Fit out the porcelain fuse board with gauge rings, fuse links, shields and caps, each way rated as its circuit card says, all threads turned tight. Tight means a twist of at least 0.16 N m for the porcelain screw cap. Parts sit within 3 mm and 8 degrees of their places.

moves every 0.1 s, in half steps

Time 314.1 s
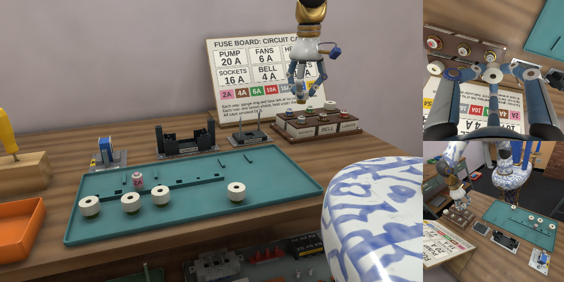C525 R567555449500600499400500496031t500477646i519511646m479513646e569453374

R557506590502452502500
R557510588502446502500
R551516579502440500500
R538520561502438500500
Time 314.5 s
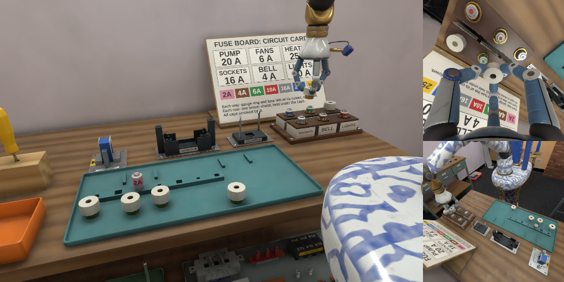C525 R578558465500600499410500457031t500477646i519511646m479513646e577467387

R526522541502442502500
R511522522504458501500
R502520508504474499500
R500514500502488500500
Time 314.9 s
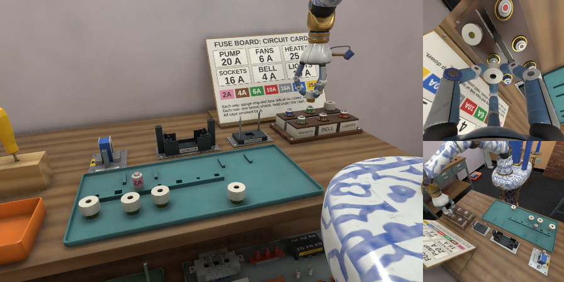C525 R581563469500600500425500434031t500477646i519511646m479513646e581475391

R500508500
hold
hold
hold
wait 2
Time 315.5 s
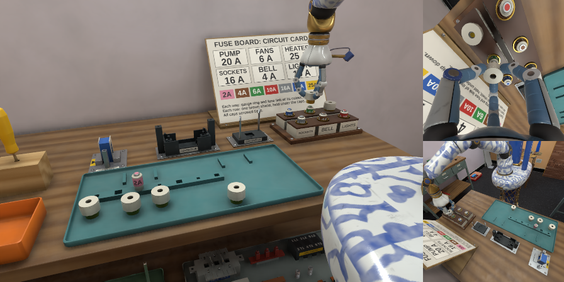C525 R581563470500600500425500434031t500477646i519511646m479513646e581475391

R500514498
R502526498e493508504
R502532498
R502528500
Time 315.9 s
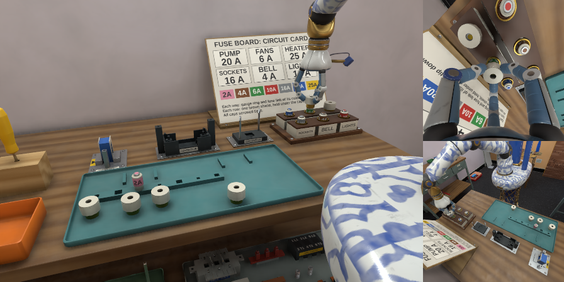C525 R581568469500600500425500434031t500477646i519511646m479513646e580477392

R500522500
R500516500
R500508500
hold
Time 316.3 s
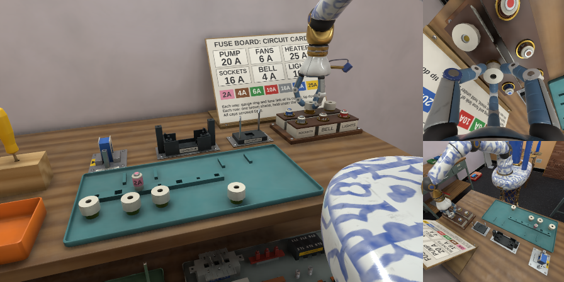C525 R581571469500600500425500434031t500477646i519511646m479513646e580478393

R500500500
hold
R500500500500506500500
R500500500500544500500
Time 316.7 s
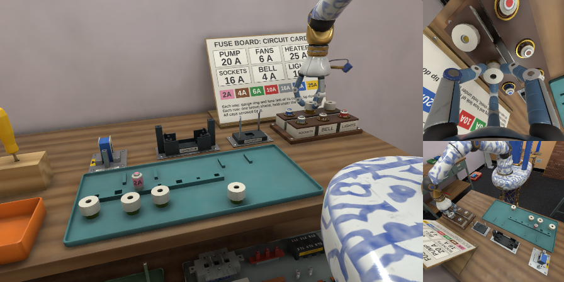C525 R581571469500600500424501435031t500477646i519511646m479513646e580478393

R500502500498584500500t500516493i480489490m519486490
R500502500498606500500t500514494i483491491m516487491
R500502500498610500500t500516493i480490490m518486490
R500502500500610500500t500518492i478488488m521484488
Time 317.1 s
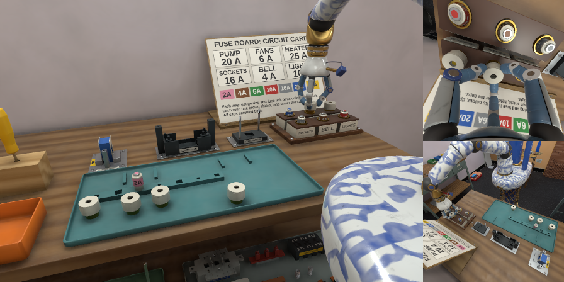C525 R581571469500600500400500507031t500477646i520511646m479513646e577479393

R500502500500612500500t500519491i477487486m522484487
R502502500500612500500
R502502500498612500500i477487487
R502502500498610500500e478512501
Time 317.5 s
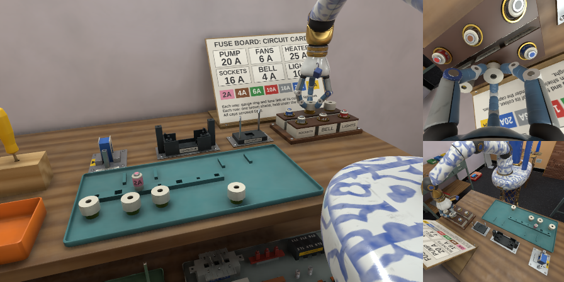C525 R581571469500600500436500577031t500478646i520511646m479513646e573480393

R502502500498610500500
R502502500498610500500
R504502499498612500500
R504502499500612498500
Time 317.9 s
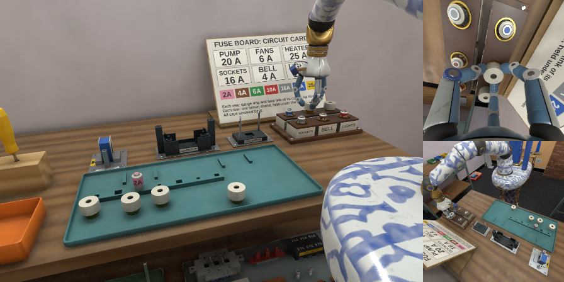C525 R581571469500600500511500599031t500478646i520511646m480513646e570482393

R503502497498610498500
R503504497498610500500
R503504497498610500500
R503502497498610498500i475489486m520483488e482512500
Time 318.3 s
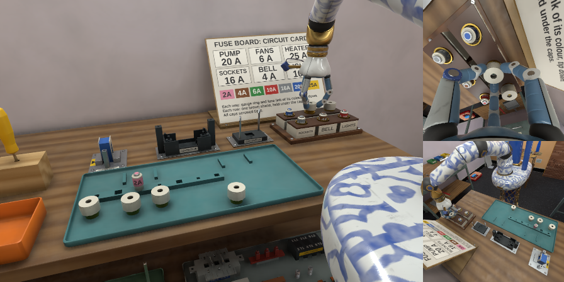C525 R581571470500600500579500562031t500477646i521510646m480514645e567483393

R503504497498610498500
R503504495498610498500
R503504495498612498500
R503504495498612498500
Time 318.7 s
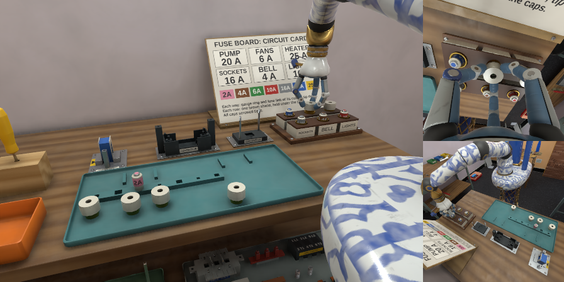C525 R581571470500600501599500486031t500477646i520511646m480513646e563486393

R503504495498610498500t500514494i481491491m515488492
R503504495498610500500t500505498i493497498m506496498e484514500
R501504496498604500500t500500499i501500500m500501500
R501504496498566498500t500499500i501501500m499501500
